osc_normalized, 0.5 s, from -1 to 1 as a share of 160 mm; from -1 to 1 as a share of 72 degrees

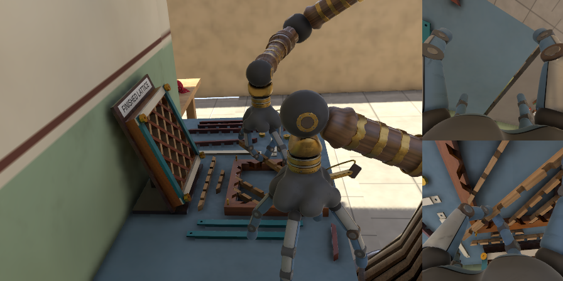R 571 16 90, -1 -1 -100, 82 57 -1, 6, tips 0 -13 178, 143 0 159, 0 13 178, -144 0 158. L 479 562 169, 0 0 -100, -94 34 0, 195, tips 0 110 179, 110 0 179, 0 -110 179, -110 0 179. Base. Camera 527 1216 713, 16 -89 -42, -99 -14 -9

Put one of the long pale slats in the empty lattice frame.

[-0.116, 0.472, -0.158, -0.001, -0.003, 0.118, 1.00, 0.000, 0.000, 0.000, 0.000, 0.000, 0.000, 0.000, 0.000, 0.000, 0.000, 0.000, 0.000, 0.000, 0.003, -0.001, 0.000, 0.000, 0.000, -1.00, 0.000, 0.000, 0.000, 0.000, 0.000, 0.000, 0.000, 0.000, 0.000, 0.000, 0.000, 0.000, 0.000, 0.000, 0.000]
